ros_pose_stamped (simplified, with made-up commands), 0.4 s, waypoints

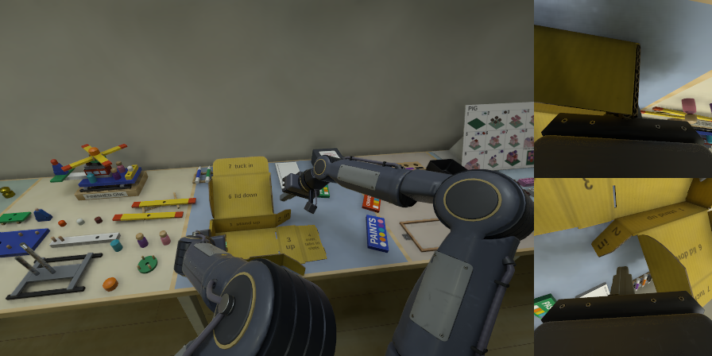R 605 -132 93, 42 45 -79, -6 88 47, 0. L 495 112 27, 68 -2 -74, -4 100 -6, 11. Base. Camera 56 -11 613, 78 -9 -61, -11 -99 0
right_pose: {position: {x: 0.6050, y: -0.1317, z: 0.0929}, orientation: {x: 0.021, y: 0.946, z: 0.243, w: 0.214}}
right_gripper: {position: 0.0000}
left_pose: {position: {x: 0.4950, y: 0.1125, z: 0.0272}, orientation: {x: -0.028, y: 0.931, z: -0.020, w: 0.362}}
left_gripper: {position: 0.0107}
base: {forward: 0.0000, left: 0.0000, turn_left: 0.000}

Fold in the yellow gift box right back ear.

right_pose: {position: {x: 0.6058, y: -0.1306, z: 0.0406}, orientation: {x: 0.015, y: 0.947, z: 0.231, w: 0.222}}
right_gripper: {position: 0.0002}
left_pose: {position: {x: 0.4899, y: 0.1087, z: 0.0099}, orientation: {x: -0.001, y: 0.928, z: -0.007, w: 0.372}}
left_gripper: {position: 0.0094}
base: {forward: -0.0002, left: 0.0000, turn_left: 0.000}
